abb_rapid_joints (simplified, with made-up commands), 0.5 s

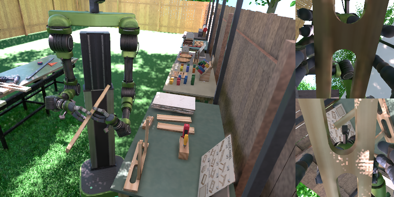R joints 17 -18 126 90 -65 131, 446 -99 1222, 34 81 -48, -60 -20 -77, 104, tips 0 -61 145, 12 60 146, -12 59 146. L joints -16 2 75 151 -84 110, 418 -60 1235, -30 -86 42, 59 18 79, 83, tips 0 49 145, 12 -50 146, -12 -50 147. Torso joints 832. Base. Camera 1470 -70 1867, -84 28 -46, 28 96 6
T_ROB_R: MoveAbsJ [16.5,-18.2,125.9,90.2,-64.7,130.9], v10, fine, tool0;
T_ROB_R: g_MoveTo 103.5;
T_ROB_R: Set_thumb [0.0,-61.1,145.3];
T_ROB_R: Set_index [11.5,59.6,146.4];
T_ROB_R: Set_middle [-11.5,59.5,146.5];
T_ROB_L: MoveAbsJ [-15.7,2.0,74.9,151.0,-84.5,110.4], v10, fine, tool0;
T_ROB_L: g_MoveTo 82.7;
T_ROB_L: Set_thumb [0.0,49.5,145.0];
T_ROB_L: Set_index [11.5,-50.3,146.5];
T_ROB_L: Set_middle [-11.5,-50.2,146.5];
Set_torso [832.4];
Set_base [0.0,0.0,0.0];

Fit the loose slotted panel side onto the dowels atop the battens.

T_ROB_R: MoveAbsJ [16.5,-18.3,125.9,90.2,-64.6,130.9], v10, fine, tool0;
T_ROB_R: g_MoveTo 71.2;
T_ROB_R: Set_thumb [0.0,-50.4,146.4];
T_ROB_R: Set_index [11.5,49.8,147.4];
T_ROB_R: Set_middle [-11.5,49.9,147.5];
T_ROB_L: MoveAbsJ [-15.8,2.0,74.9,151.2,-84.6,110.3], v10, fine, tool0;
T_ROB_L: g_MoveTo 67.6;
T_ROB_L: Set_thumb [0.0,21.8,141.9];
T_ROB_L: Set_index [11.5,-25.2,144.5];
T_ROB_L: Set_middle [-11.5,-25.8,144.5];
